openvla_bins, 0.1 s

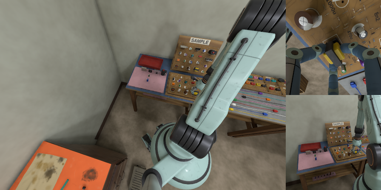R 439 -22 793, 0 49 87, 97 -22 12, 29, tips 0 -22 146, 20 11 146, -19 11 146. Base. Head -32 61. Camera 728, 0 -48 -87

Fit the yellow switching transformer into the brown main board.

128 129 130 129 128 127 26 128 128 128 128 128 128 128 128 128 128 128 128 128 128
